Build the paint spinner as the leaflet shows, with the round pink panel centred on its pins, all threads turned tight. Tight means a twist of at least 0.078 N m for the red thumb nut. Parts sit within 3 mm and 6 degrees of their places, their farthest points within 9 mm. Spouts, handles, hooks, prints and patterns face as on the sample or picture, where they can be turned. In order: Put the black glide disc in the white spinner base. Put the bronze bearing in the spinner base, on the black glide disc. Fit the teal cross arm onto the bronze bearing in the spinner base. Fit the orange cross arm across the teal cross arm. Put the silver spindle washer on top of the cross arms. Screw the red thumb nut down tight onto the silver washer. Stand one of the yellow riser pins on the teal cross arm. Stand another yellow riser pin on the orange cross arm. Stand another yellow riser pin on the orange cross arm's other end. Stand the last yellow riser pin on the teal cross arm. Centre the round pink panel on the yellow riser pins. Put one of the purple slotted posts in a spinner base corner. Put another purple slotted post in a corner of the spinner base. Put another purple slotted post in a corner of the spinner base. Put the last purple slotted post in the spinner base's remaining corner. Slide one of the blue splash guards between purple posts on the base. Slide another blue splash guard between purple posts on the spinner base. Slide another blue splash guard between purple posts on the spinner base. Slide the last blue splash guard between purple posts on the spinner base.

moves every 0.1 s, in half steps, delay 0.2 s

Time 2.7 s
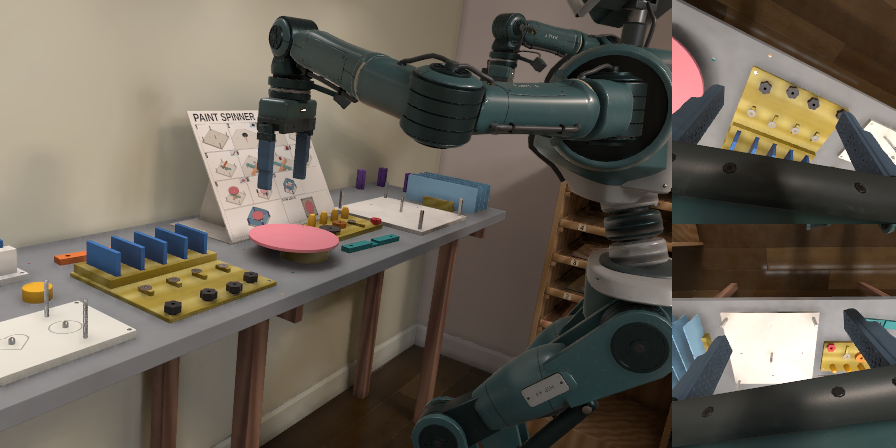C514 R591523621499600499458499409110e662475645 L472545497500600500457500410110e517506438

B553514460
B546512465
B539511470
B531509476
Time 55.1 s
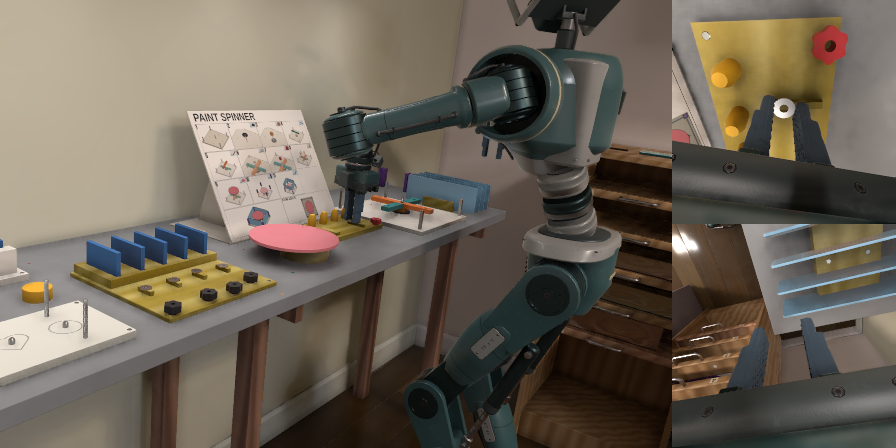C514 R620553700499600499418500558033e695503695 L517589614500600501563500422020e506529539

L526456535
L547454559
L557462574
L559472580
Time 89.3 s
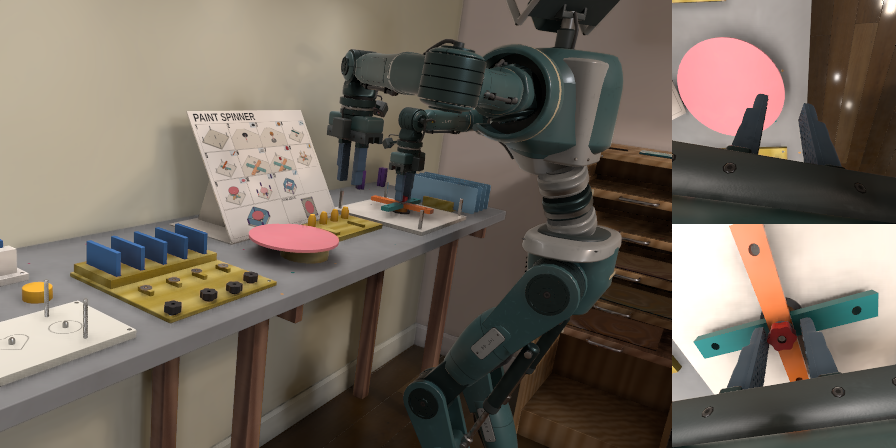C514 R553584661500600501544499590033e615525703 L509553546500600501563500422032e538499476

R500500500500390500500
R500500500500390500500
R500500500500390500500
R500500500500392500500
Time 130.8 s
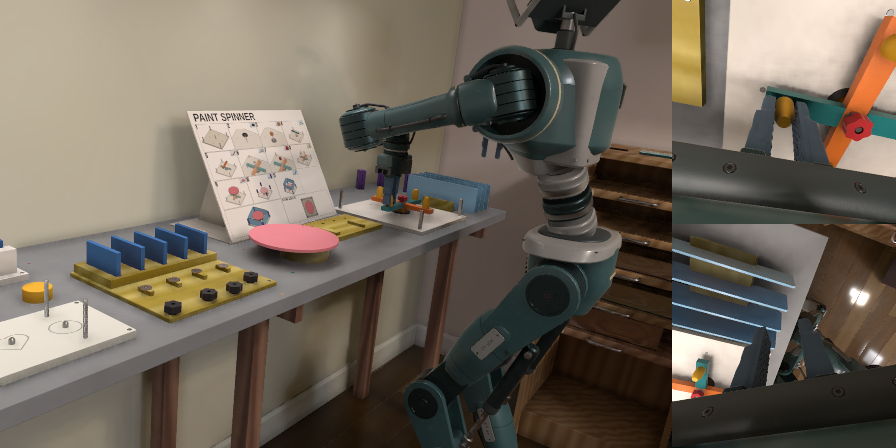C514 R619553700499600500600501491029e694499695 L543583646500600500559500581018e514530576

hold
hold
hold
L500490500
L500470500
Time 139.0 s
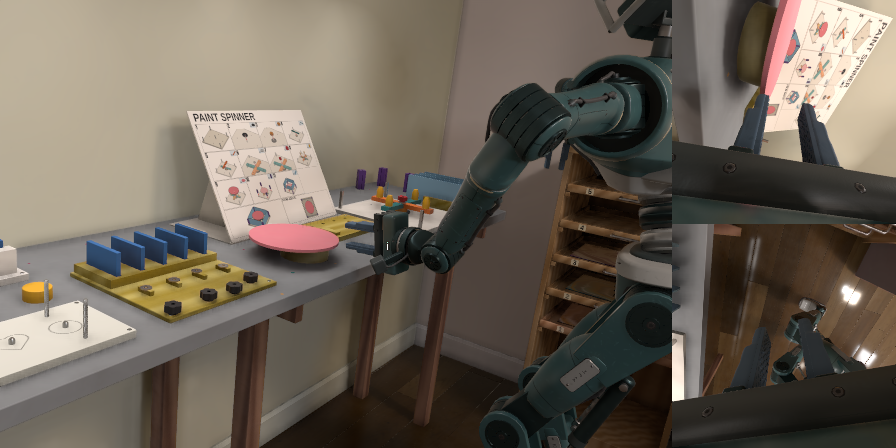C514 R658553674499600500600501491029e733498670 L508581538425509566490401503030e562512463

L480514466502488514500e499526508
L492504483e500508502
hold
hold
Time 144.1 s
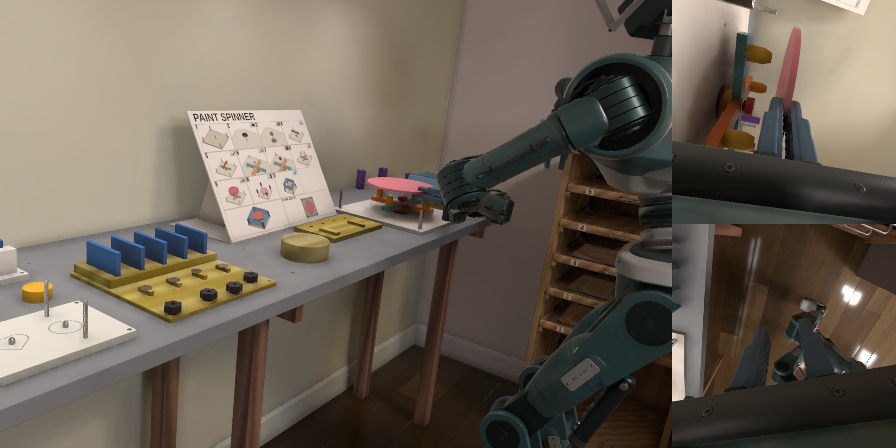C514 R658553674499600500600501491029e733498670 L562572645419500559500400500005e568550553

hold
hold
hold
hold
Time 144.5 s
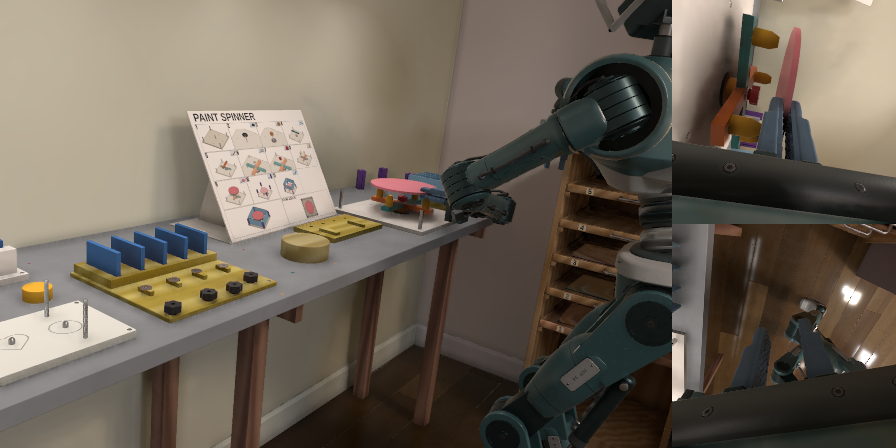C514 R658553674499600500600501491029e733498670 L563572646419500559500400500005e568550553

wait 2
L500504500
L502510500
L502512500500500502500
L502512500
L502510500
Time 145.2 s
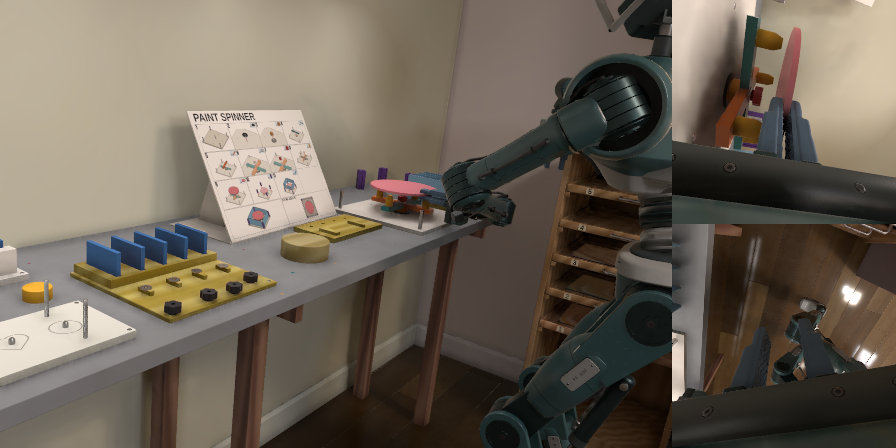C514 R658553674499600500600501491029e733498670 L563574646419499559501400500005e569551553

L502508500
hold
hold
hold
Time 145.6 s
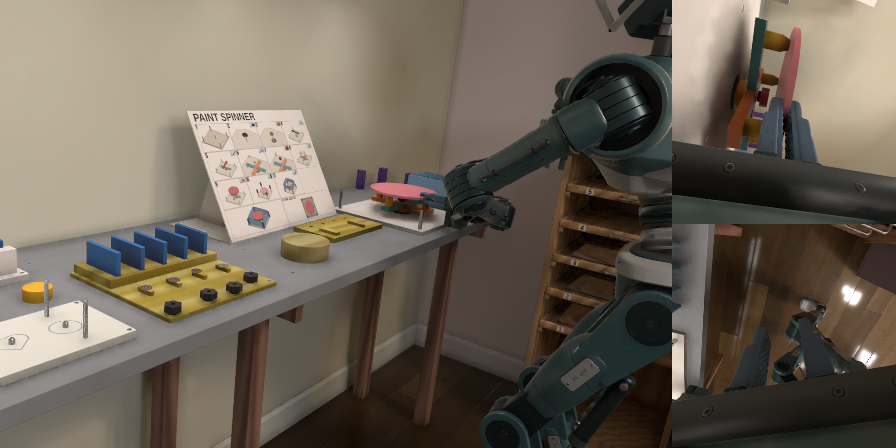C514 R658553674499600500600501491029e733498670 L564576646419499559501400500005e570552553

L500500500500500500512
hold
hold
hold
hold
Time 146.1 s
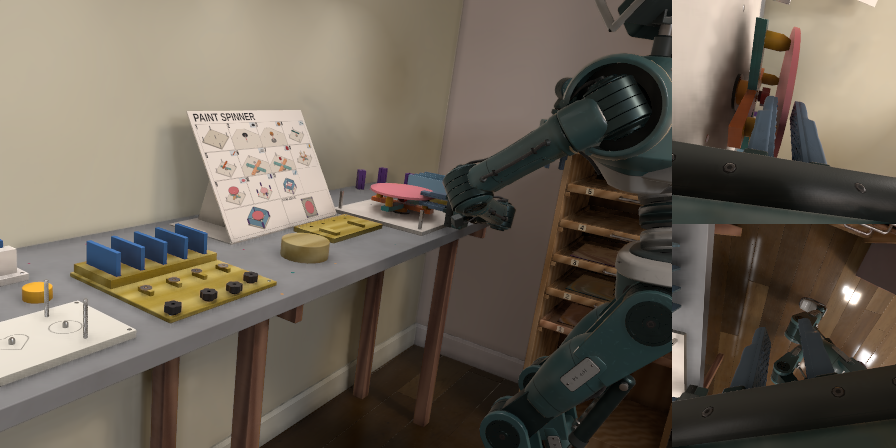C514 R658553674499600500600501491029e733498670 L564576646419499559501400500017e570552553

hold
L504500498
L513500490
L522500483
L530500478
L532500478
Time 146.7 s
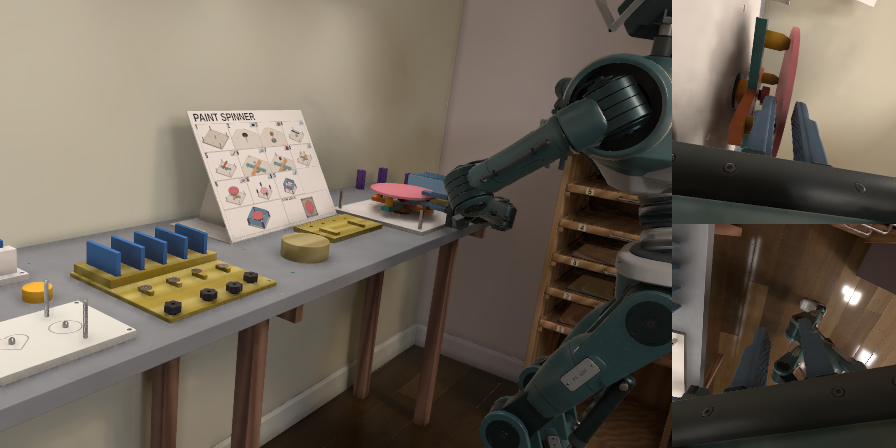C514 R658553674499600500600501491029e733498670 L566576645419499559501400500017e570552553

L526500481
L510496481498498496500
L487488477495496491500e478488484
L466482466490496485500e460480470
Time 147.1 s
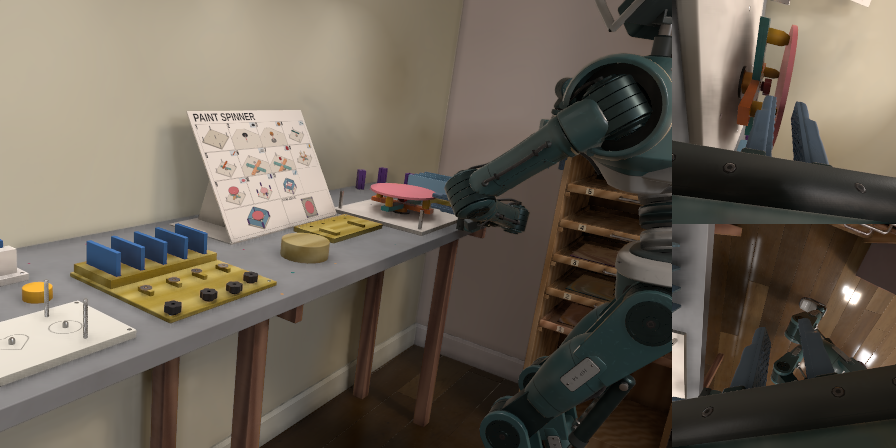C514 R658553674499600499600501491029e733498670 L572576640419500559500400500017e570554551

L450478447483494478500e448476450
L440480436481492472500e446474436
L440486432482490468500e452474431
L442494430482490468500e458474430
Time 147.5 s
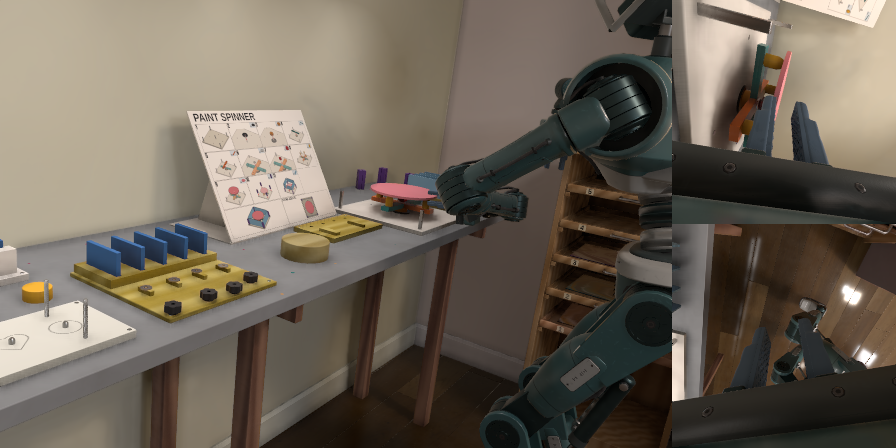C514 R658554674499600499600501491029e733498670 L563572631418517555486401510017e560549541

L445500426480490470500
L447504424482492470500
L447506422482492468500
L448506417482490468500
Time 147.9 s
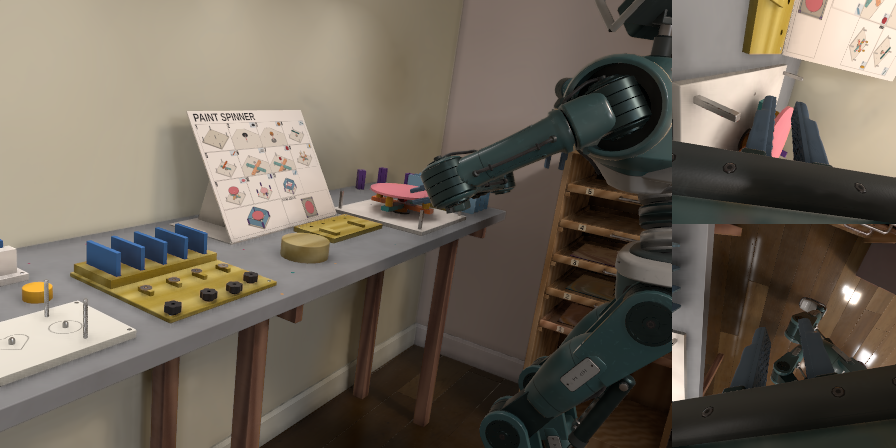C514 R658554674499600499600501491029e733498670 L551571615422544545462410522017e552543524

L452506413484490468500e482460415
L455504406484490468500e486454411
L459500402484492468500e494450408
L464496399486492467500
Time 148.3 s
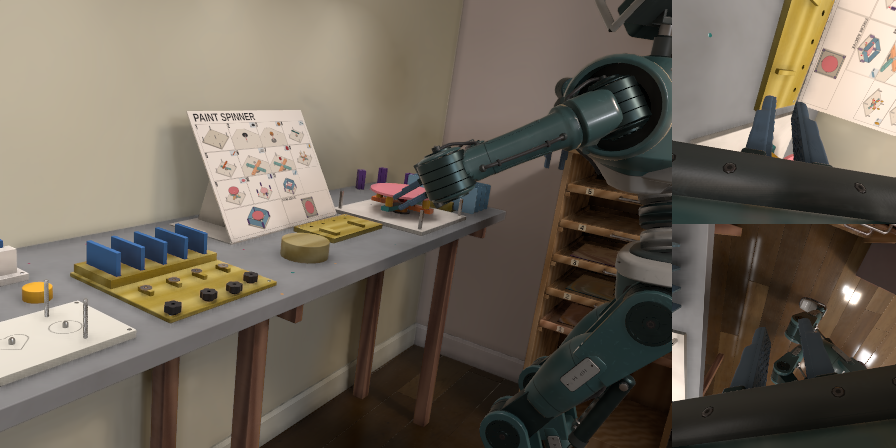C514 R658553674499600499600501491029e733498670 L539572596433567533440425529017e548535505

L472490395486492467500
L482486391486492467500
L490480392486492467500
L500474393488492469500
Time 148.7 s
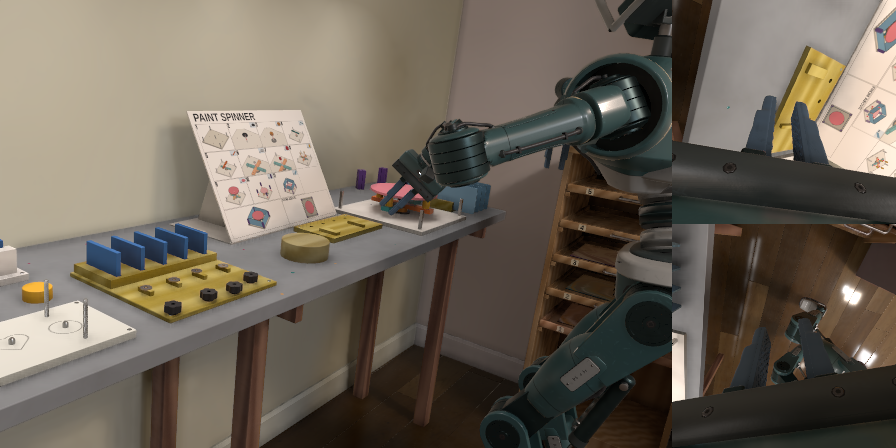C514 R658553674499600499600501491029e733498670 L532571574450584521422446532017e550524484

L510470394488492469500
L520468397488492469500
L529464400488492469500
L537460403490492469500
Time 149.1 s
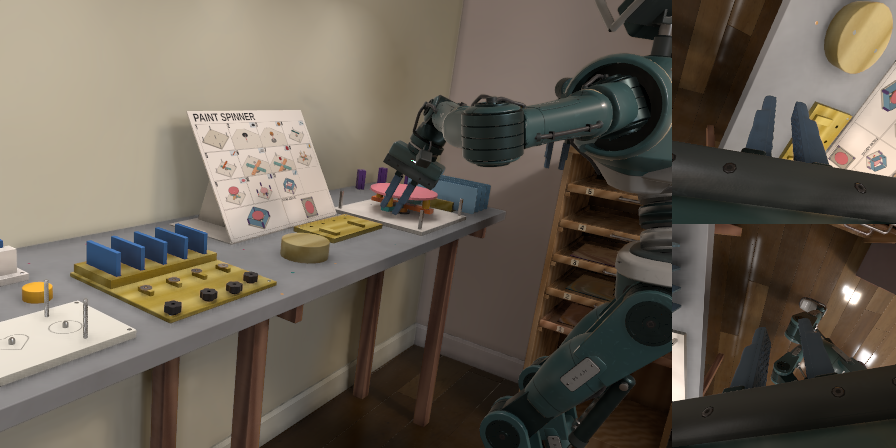C514 R658553674499600499600501491029e733498670 L533564548473596510409471531017e559512467

L546458406490492469500
L545462420491494473500
L538470443494496479500
L524482467496496486500
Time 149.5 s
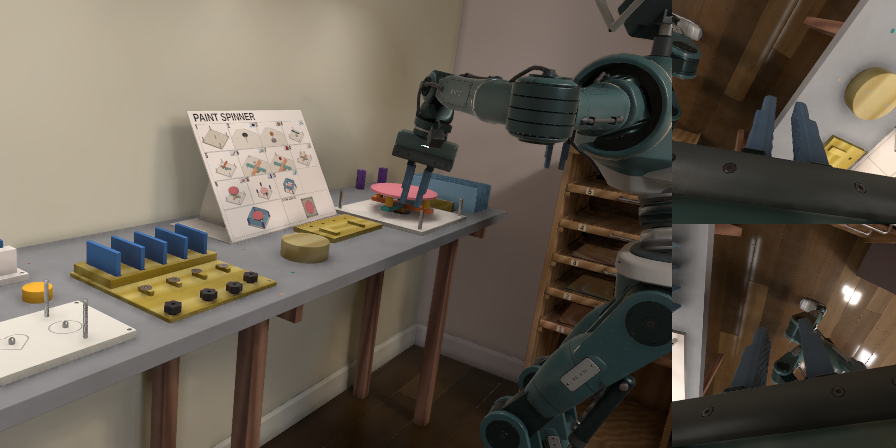C514 R658553674499600499600501491029e733498670 L542555528494600503404493527017e571502455

hold
L502500498
hold
hold
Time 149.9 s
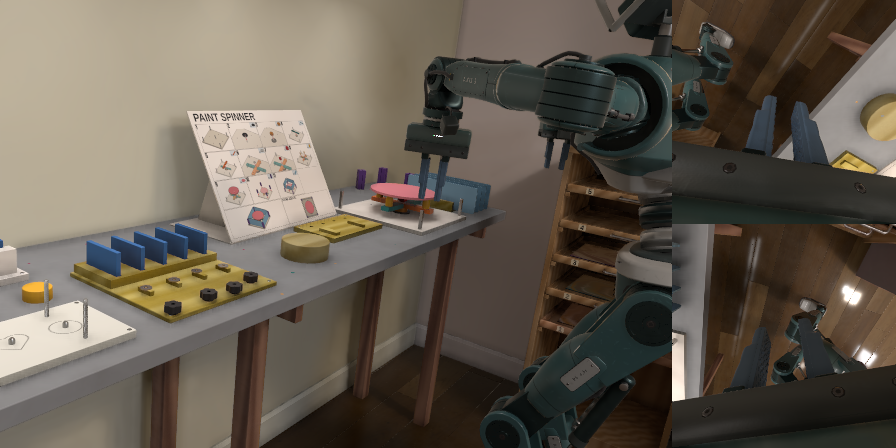C514 R658553674499600500600501491029e733498670 L545553523500600502403499525017e574500453

B501501500
B501502500
B502505500
B503507500
B504510500
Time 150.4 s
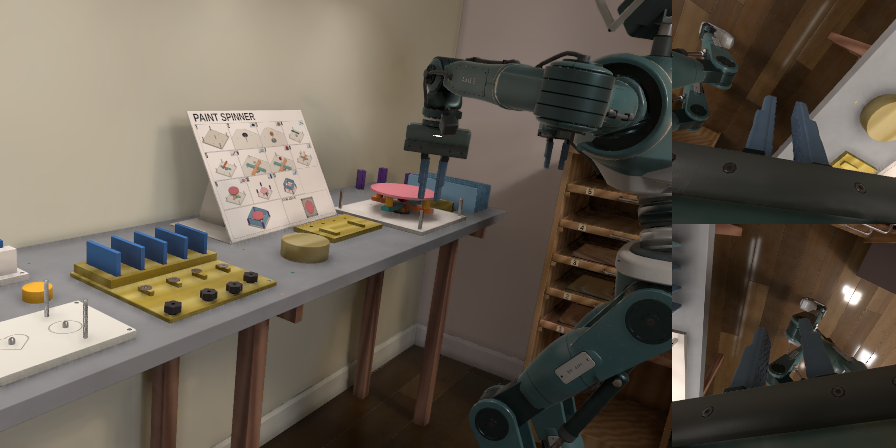C514 R657554674499600499600501491029e732498670 L544553523500600501403499525017e573500452

B505513500
B506515500
B507517500
B508519500
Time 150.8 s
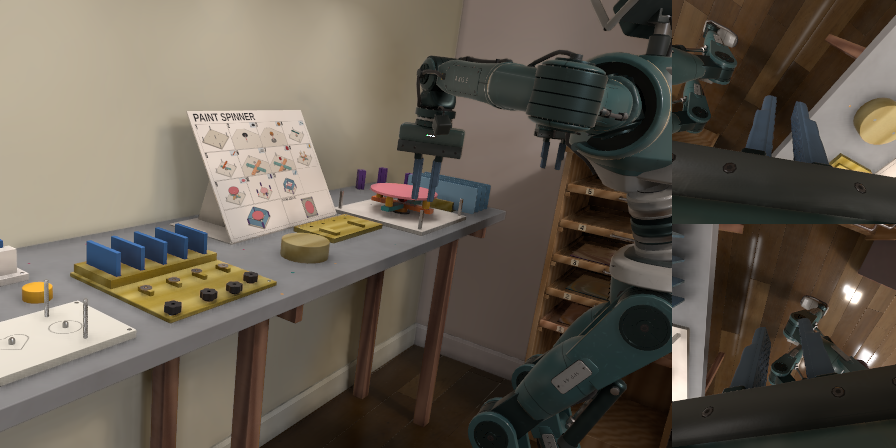C514 R653554671499600499600501491029e727498666 L540553520500600501403499525017e568500449

B509521500
B510524500
B510526499
B511528499
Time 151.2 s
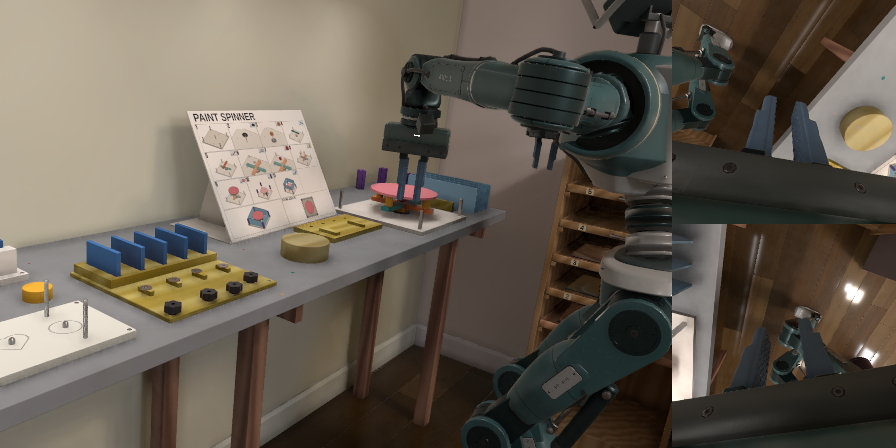C514 R645553666499600499600501491029e719498661 L532553515500600501403499525017e559500444

B512529500
B513531500
B513533500
B514534500
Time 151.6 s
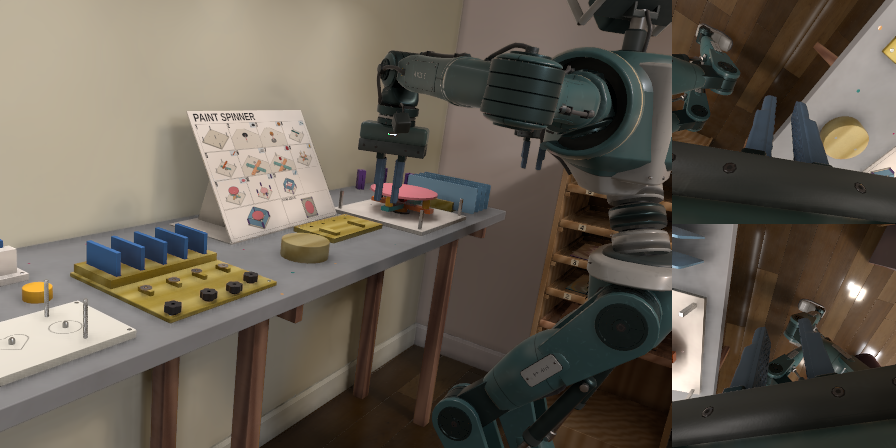C514 R633553659499600500600501491029e707498654 L521553508500600501403499525017e548500436

B514535500
B514536500
B515537500
B516538499
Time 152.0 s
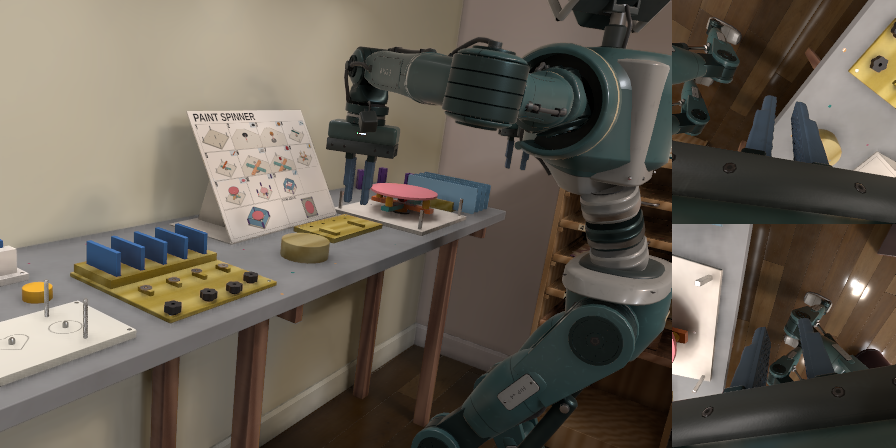C514 R620554650499600499600501491029e693498645 L507553499500600501403499525017e534500427

B516539499
B516539500
B516539500
B516540500
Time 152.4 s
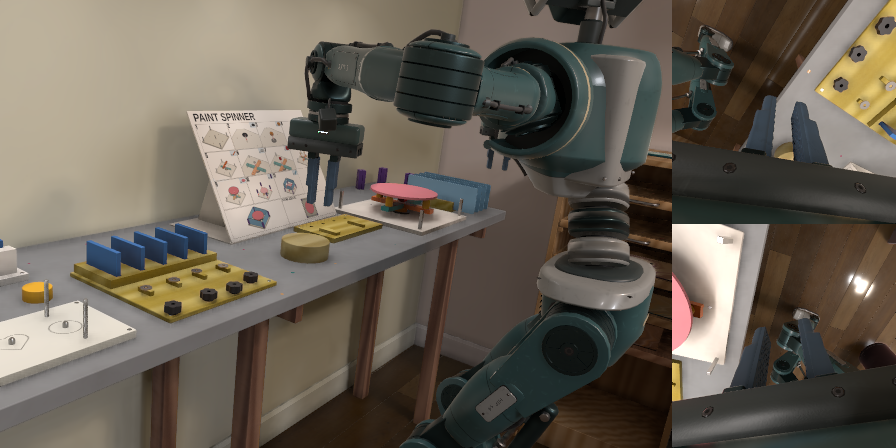C514 R604554640499600499600501491029e678498635 L491553490500600501403499526017e518500418

B516540500
B516540500
B516539499
B515538499
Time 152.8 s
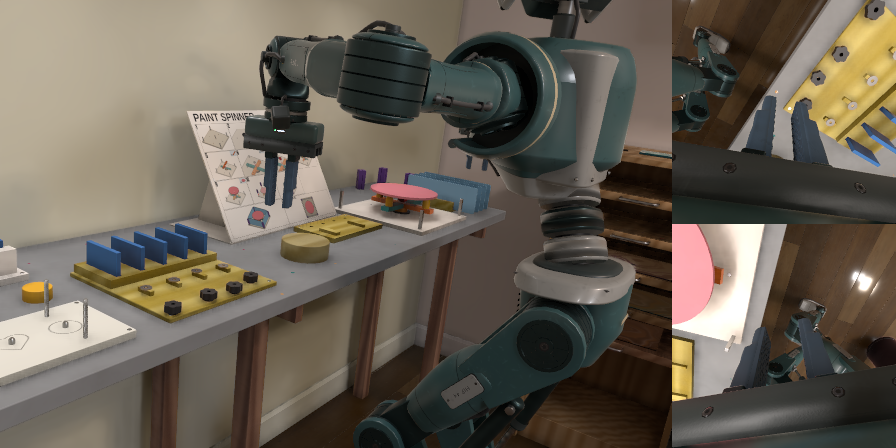C514 R588553630499600500600501491029e662498624 L475553480500600501403499526017e502500408

B515538500
B515538500
B515537500
B515535500
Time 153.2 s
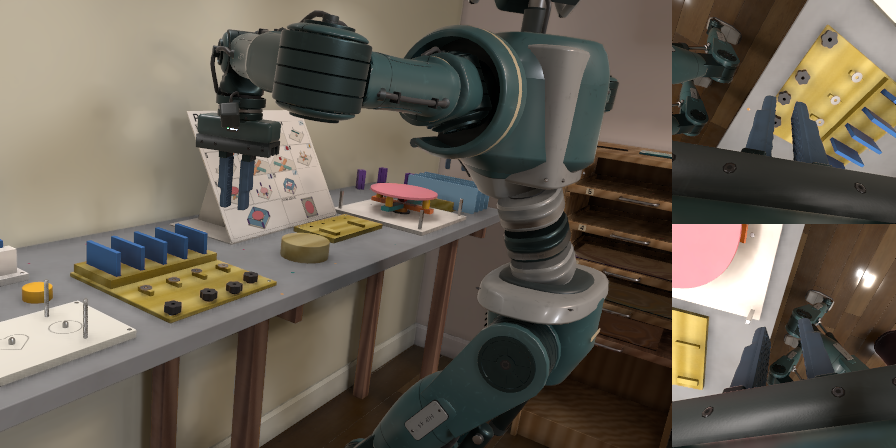C514 R573553620499600500600501491029e647498615 L460553470500600501403499526017e487500398

B514534500
B513533500
B512531500
B512529500
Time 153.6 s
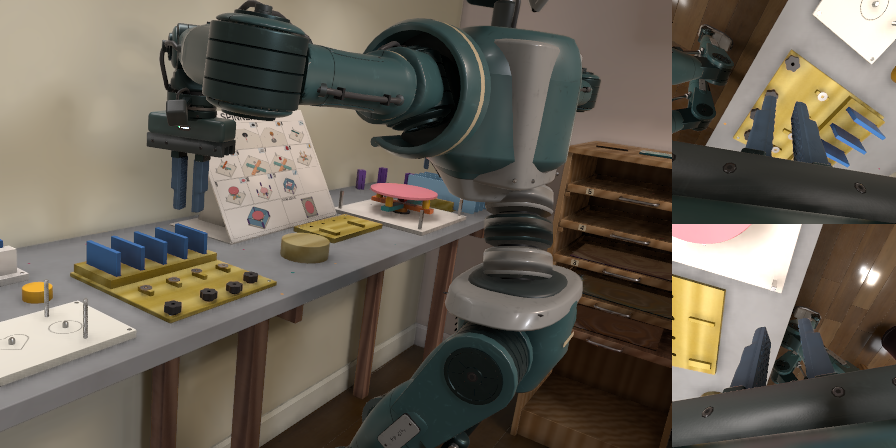C514 R557553610499600500600501491029e633498606 L444553460500600501403499526017e473500389

B511527499
B511526499
B510524500
B509522500
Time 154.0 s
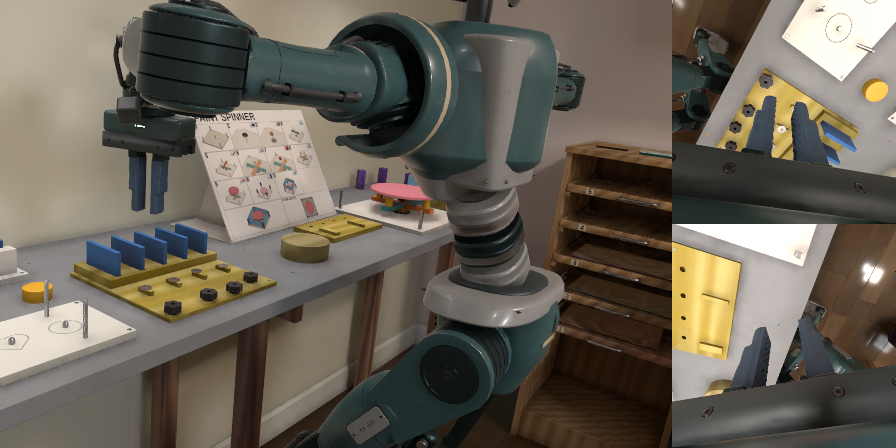C514 R548553604499600500600501490029e622498599 L434553454500600501403499526017e461500382

B507519500
B507517500
B506515500
B505513500
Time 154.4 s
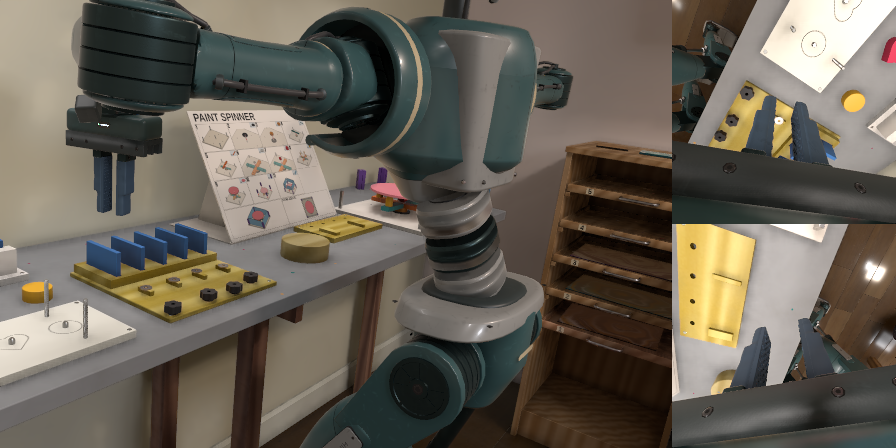C514 R539553599499600500600501491029e614498594 L426553448500600501403499526017e453500377

B504510500
B503507500
B502505500
hold
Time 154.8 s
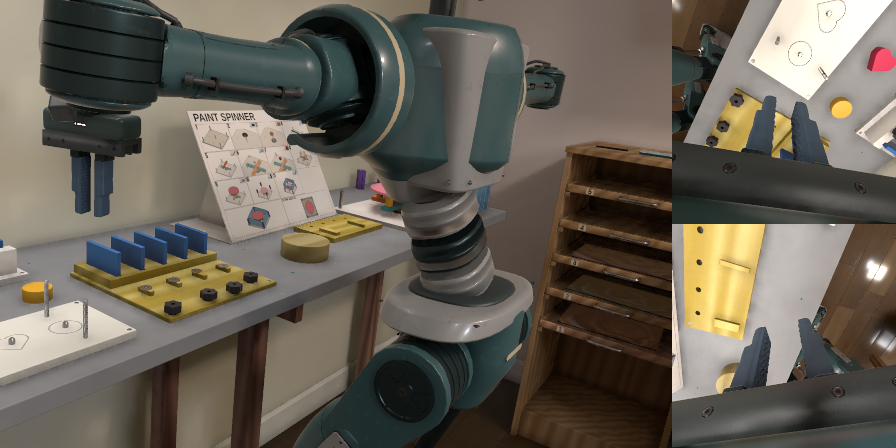C514 R535553596499600500600501491029e610498591 L421553445500600501403499526017e449500374

hold
hold
L485504492498504500517
L466510482496508500500
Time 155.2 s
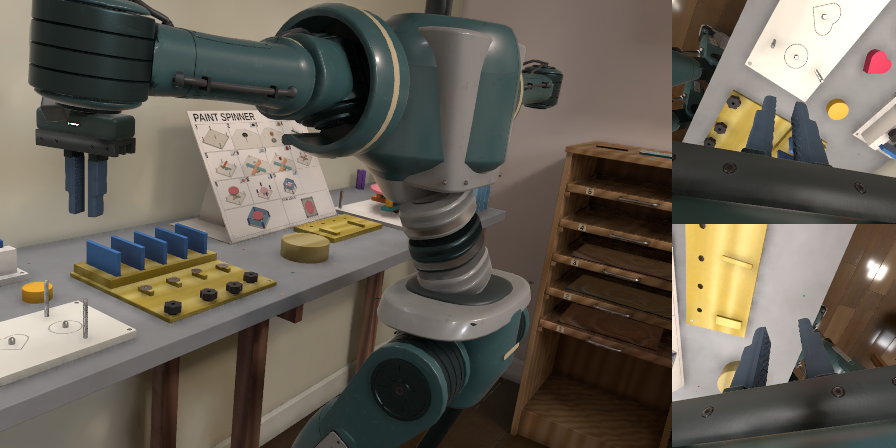C514 R534553595499600500600501491029e609498591 L420553445500600501403499526017e449500374

L442516468494512503500
L425520458494516503500
L416522453492518503500
L412524454493520505500
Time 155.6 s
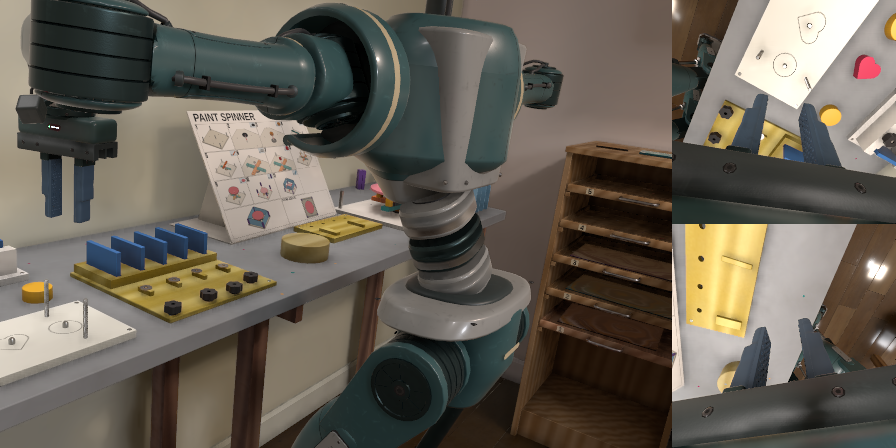C514 R534553595499600500600501491029e609498591 L411555440499600498405499533034e448500375

L412524454493520505500
L412524454493520505500
L410522454493520505500
L410522454493520507500
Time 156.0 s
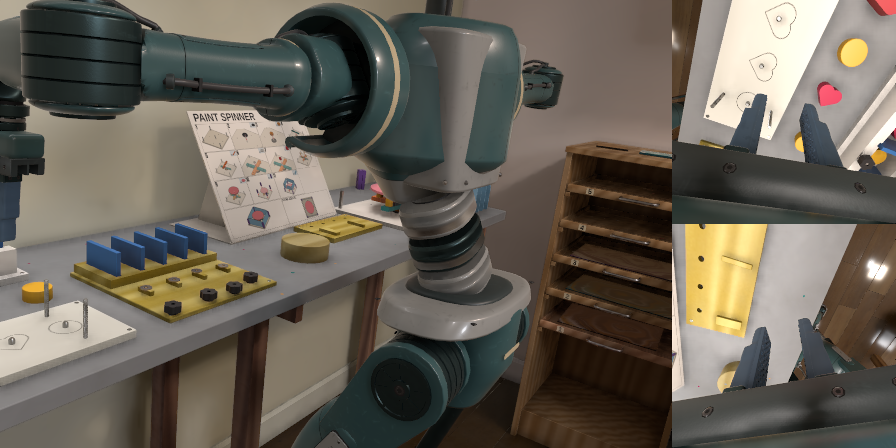C514 R534553595499600500600501491029e609498591 L392561430496600493411500546034e444503378

L410524454493518507500
L410524454493518507500
L410522454493520507500
L410520454493520507500
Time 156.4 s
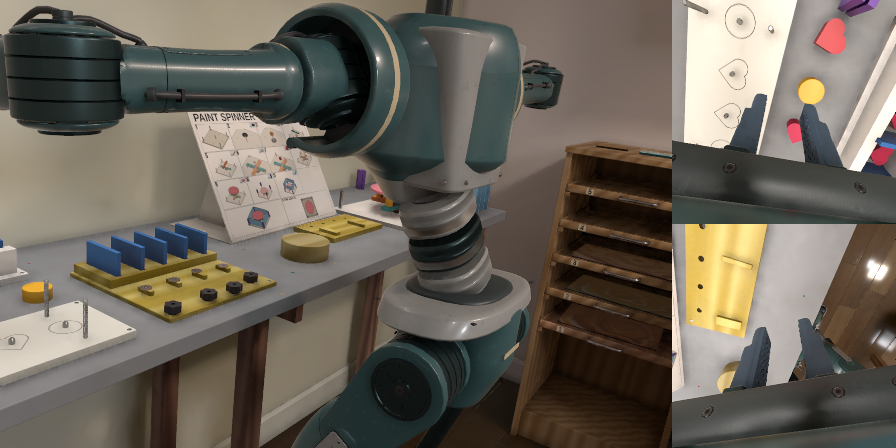C514 R534553595499600500600501491029e609498591 L373566420491599489419499558034e438508383

L410522456493520509500
L415522459493518509500e467514544
L434516467495514507500e472510539
L453508479496510504500
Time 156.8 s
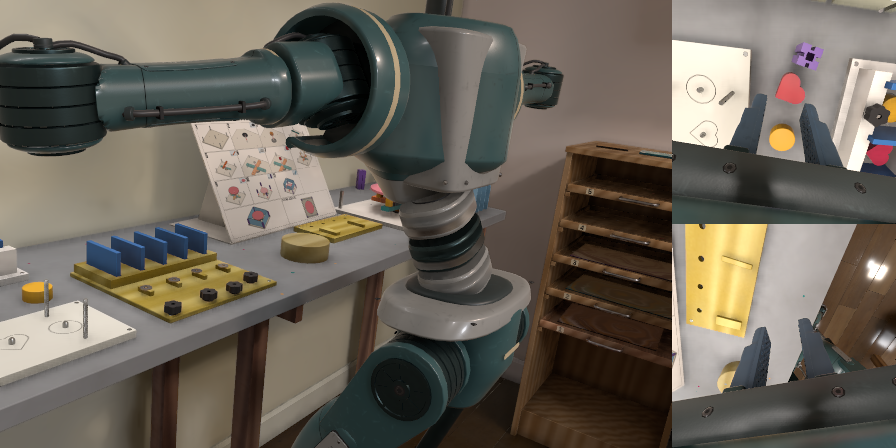C514 R534553595499600500600501491029e609498591 L353571410485598486428499570034e431513392

L477504491
hold
hold
hold
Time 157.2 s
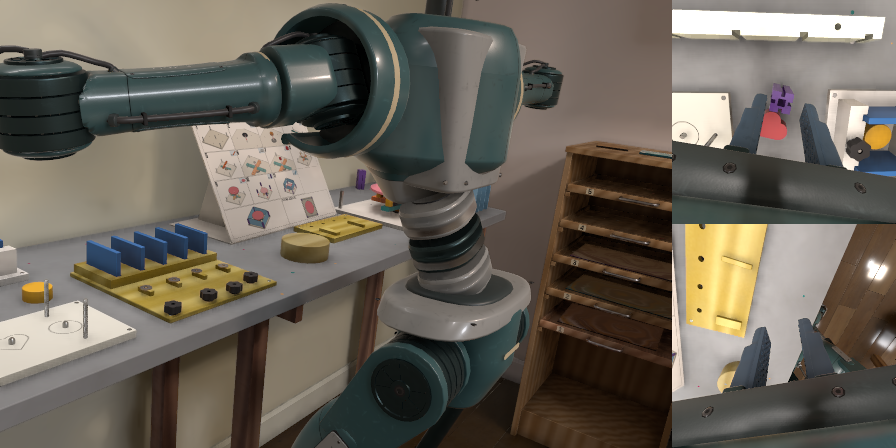C514 R534553595499600500600501491029e609498591 L345573406482597485433499574034e428514396

L500516500
L500532498
L500544498
L500548500
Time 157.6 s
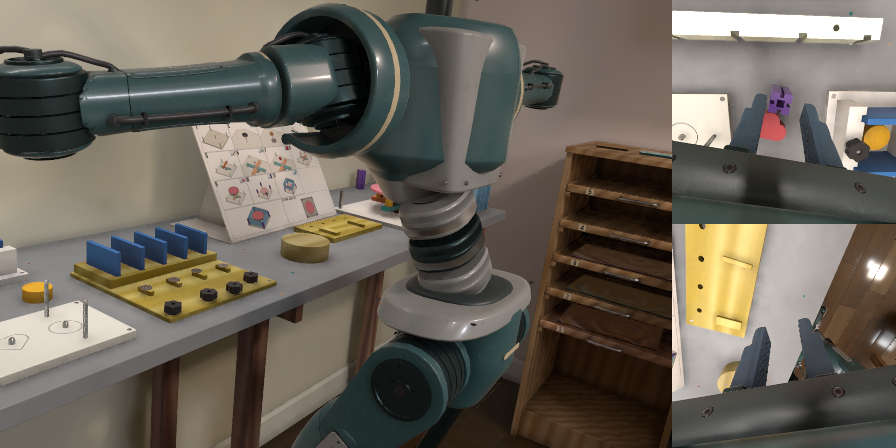C514 R534553595499600500600501491029e609498591 L345575406482597485433499574034e428516397

L500540500
L500528502
L500514500
hold
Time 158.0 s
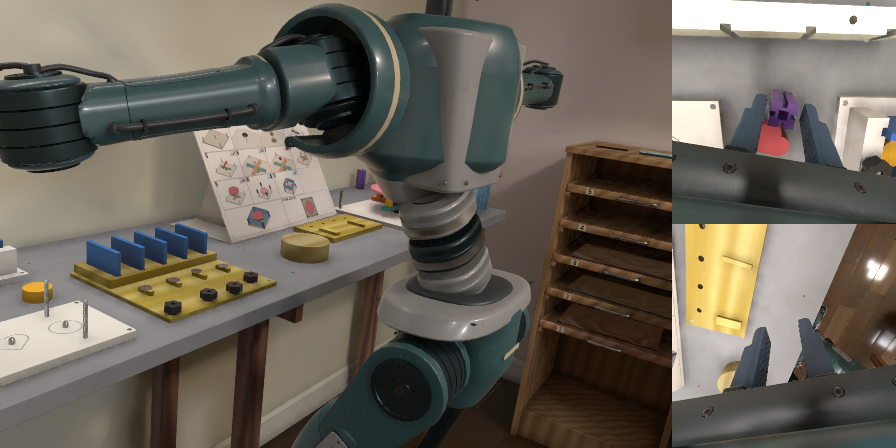C514 R534553595499600500600501491029e609498591 L345584406482597485433499574034e428519398

hold
hold
L500500500500500502478
hold
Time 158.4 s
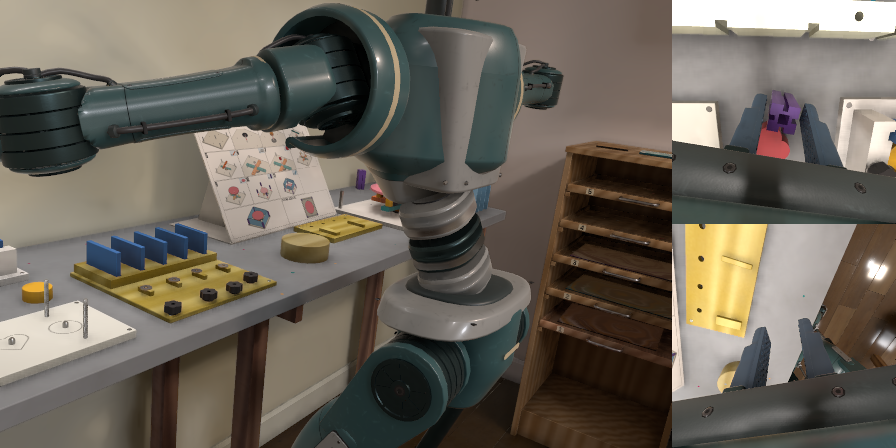C514 R534553595499600500600501491029e609498591 L345585406482597485433499574034e428519398

hold
hold
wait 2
L500480500
L502458502500498500500
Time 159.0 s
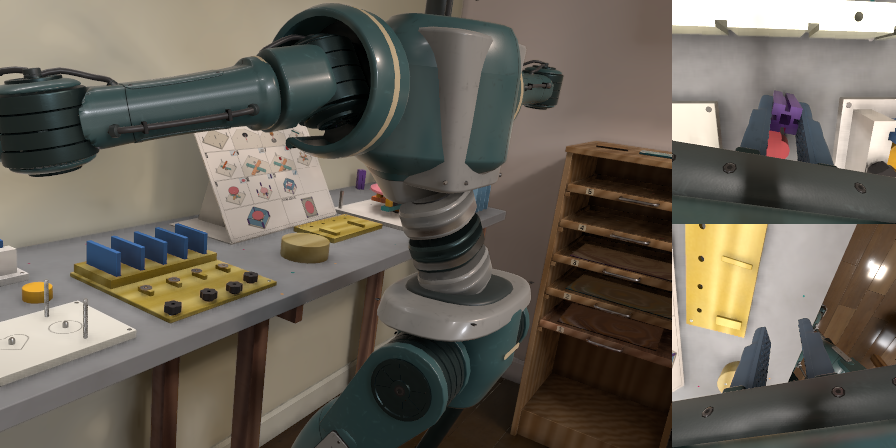C514 R534553595499600500600501491029e609498591 L345586406481597485433498574023e428519398

L520438516500492498500
L542434533500484498500
L564446547500476500500
L577464558500470500500
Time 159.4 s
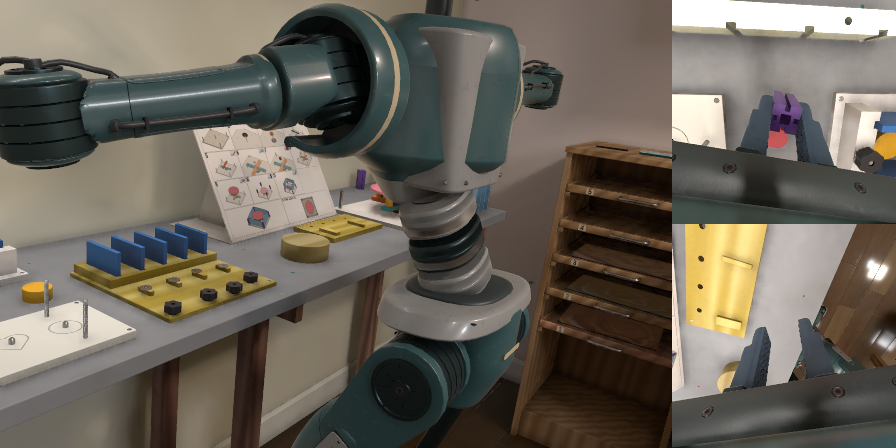C514 R534553595499600500600501491029e609498591 L348576408482597484430499571023e430514393

L584476563500468498500
L586482565500470498500
L588486566500470498500
L588486566502468498500
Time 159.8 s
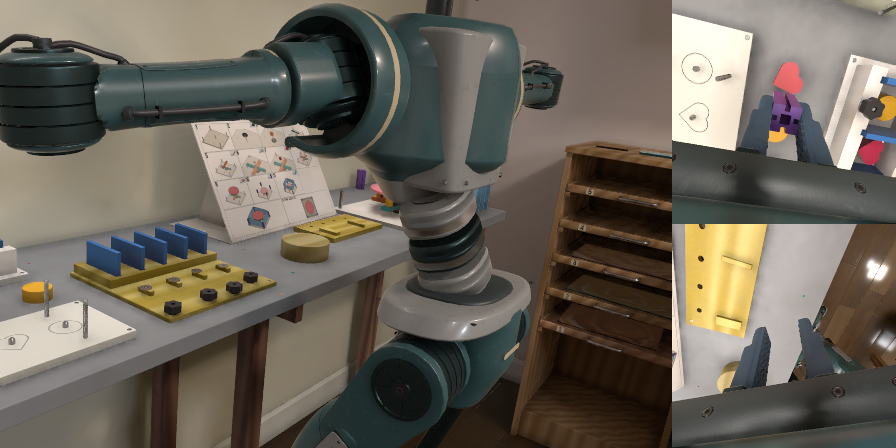C514 R534553595499600500600501491029e609498591 L365568420485597480416499554023e435511387

L586488569502468498500
L586490569500468498500
L588492568500468498500e488504515
L588494568502468498500e486504518
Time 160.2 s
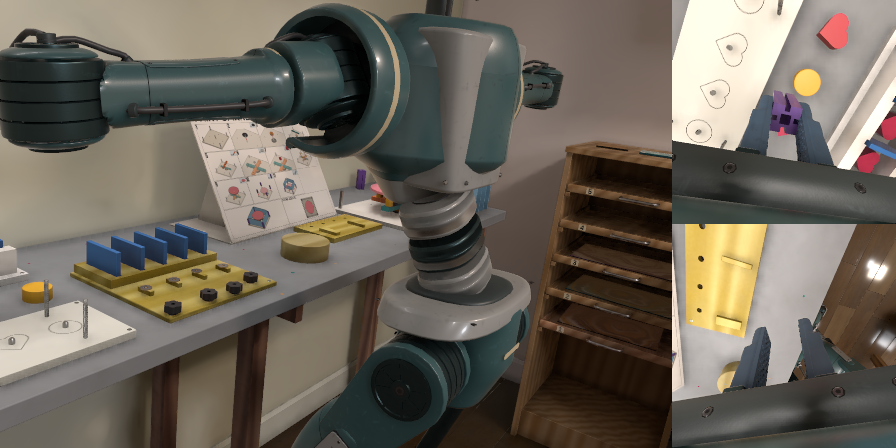C514 R534553595499600500600501491029e609498591 L384564435491597478406499534023e435511387

L588494568502468498500
L588494568500468498500
L586494569500468498500
L589494570500468498500
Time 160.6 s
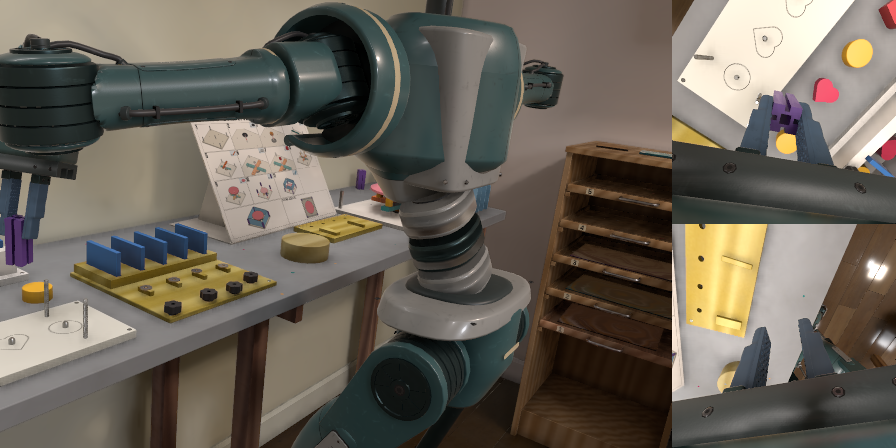C514 R534554595499600500600501491029e609498591 L403563449497597476401499510023e431514392

L588494568502468498500e471508550
L586496569502470500500e468488556
L586496569500470500500e467482560
L586496569500468498500e468478568
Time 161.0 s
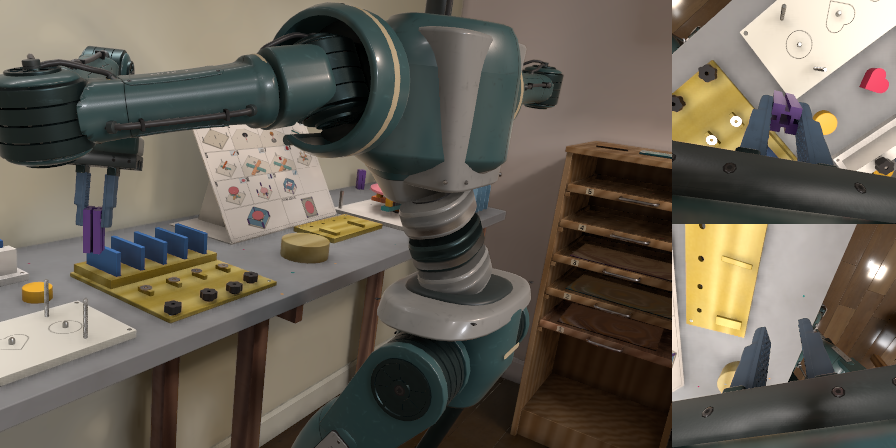C514 R534554595499600500600501491029e609499591 L422561464503597476401499487023e425515403

L588496568502468498500e470474574
L588496568502468498500e475488581
L586496569502468498500e482502589
L586498569502468498500
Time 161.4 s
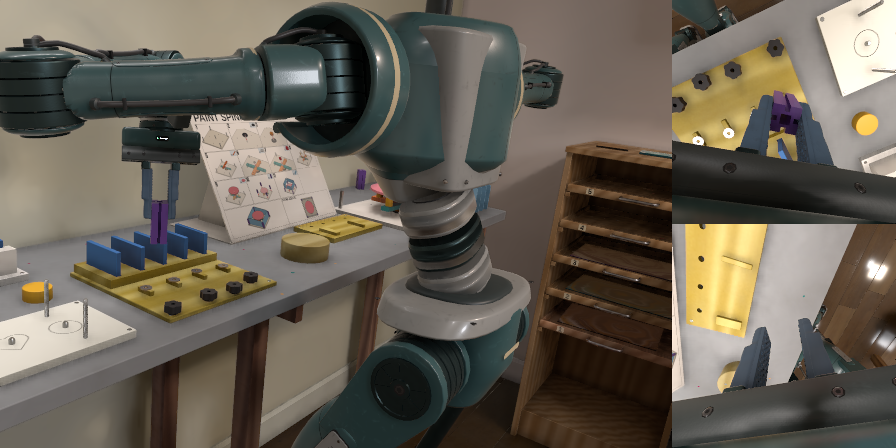C514 R534554595499600500600501491029e609498591 L441560478508597477407499464023e418512420

L586498569500468498500
L584498569500468500500
L586496569500468500500
L586498569502468500500
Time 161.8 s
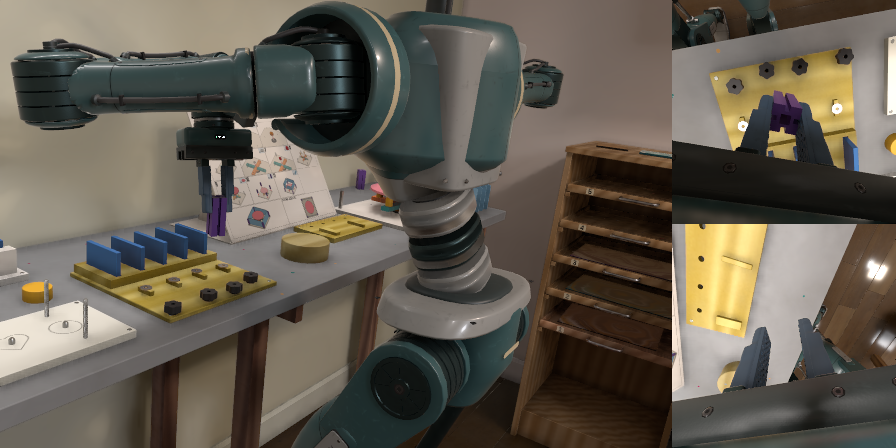C514 R534553595499600500600501491029e609498591 L460560493514597480418500443023e416514441

L584498569502468500500
L582498567502470498500e525500592
L564500551500476498500
L542500535500484500500
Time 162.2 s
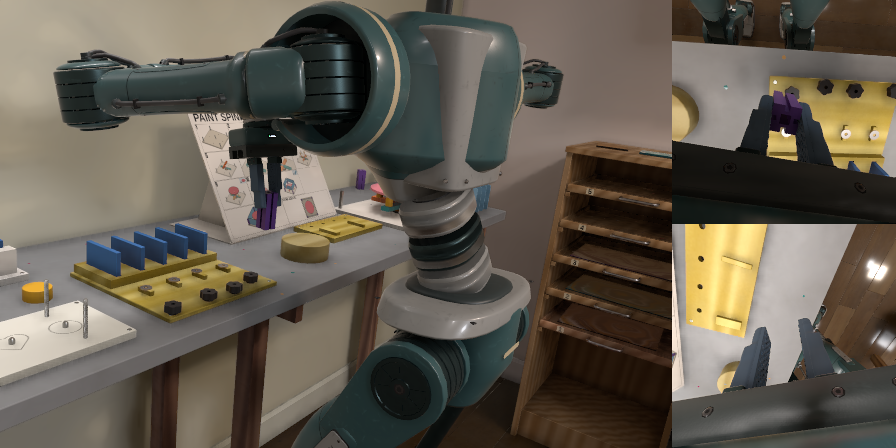C514 R534553595499600500600501491029e609498591 L479559508518597484433500426023e421515463

L520498518502492500500
hold
L500500500
hold
